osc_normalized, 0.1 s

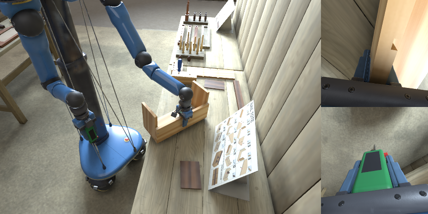R 330 -241 159, 12 -1 -99, 0 100 -1, 46. L 610 194 64, 1 -1 -100, -96 30 -1, 20. Base. Camera 1033 -523 993, -46 55 -69, 77 64 -1

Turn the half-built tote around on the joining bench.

[0.000, 0.000, 0.000, 0.000, 0.000, 0.000, 0.23, 0.018, 0.053, -0.001, 0.003, 0.001, 0.170, 1.00, 0.000, 0.000, 0.000]
